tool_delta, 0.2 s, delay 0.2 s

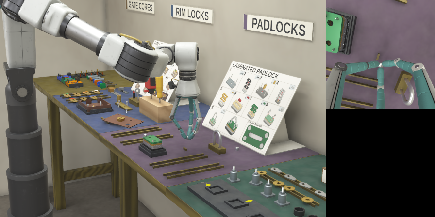R 82 574 1733, 1 100 0, 98 -1 22, 7, tips 0 -10 199, 9 5 199, -8 5 199. Base. Camera 628, 0 26 96, 100 1 0

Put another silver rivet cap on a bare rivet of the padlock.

R482407472501500480493t500505499i492495497m508496497 B500500500
